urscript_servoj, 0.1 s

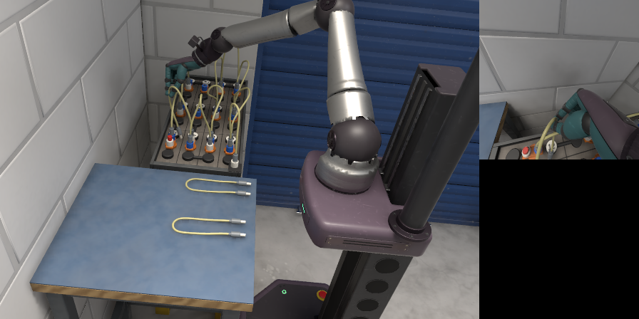R joints 80 56 49 80 0 29 -16, 556 -370 163, 25 44 -86, 87 -50 0, 0, tips 15 37 125, 17 52 126, 7 45 63, -10 43 56, -22 42 51. Torso joints 716. Base. Camera 332 763 792, -2 -79 -61, -100 -5 9
servoj([1.3967, 0.9739, 0.8635, 1.3985, -0.0046, 0.5009, -0.2790])
rq_move(255)
set_thumb([0.015, 0.037, 0.125])
set_index([0.017, 0.052, 0.126])
set_middle([0.007, 0.045, 0.063])
set_ring([-0.010, 0.043, 0.056])
set_little([-0.022, 0.042, 0.051])
set_torso([0.716])
set_base([0.000, 0.000, 0.0000])

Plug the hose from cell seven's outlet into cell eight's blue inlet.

servoj([1.3709, 0.9459, 0.8574, 1.3629, 0.0021, 0.5379, -0.2500])
set_thumb([0.016, 0.056, 0.119])
set_index([0.019, 0.035, 0.120])
set_ring([-0.010, 0.044, 0.056])
set_little([-0.021, 0.042, 0.051])
